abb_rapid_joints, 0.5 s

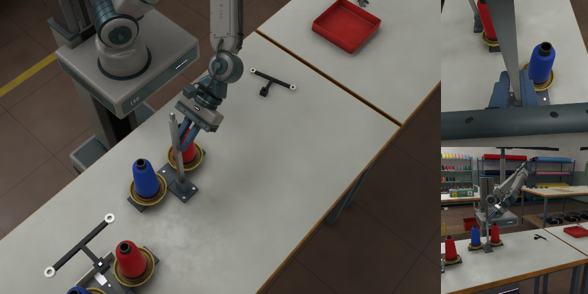R joints -64 46 -76 127 -9 34 -87, 450 -134 242, 1 -76 -65, -100 -1 0, 13. Torso joints 536. Base. Camera 941 -523 1264, -35 38 -86, 73 68 0
MoveAbsJ [-63.7,45.7,-75.8,126.5,-9.2,34.1,-87.5], vmax, fine, tool0;
g_MoveTo 13.4;
Set_torso [536.1];
Set_base [0.0,0.0,0.0];

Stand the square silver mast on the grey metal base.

MoveAbsJ [-62.4,47.4,-74.5,126.8,-6.9,32.8,-88.2], vmax, fine, tool0;
g_MoveTo 0.0;
Set_base [-0.1,0.0,0.0];
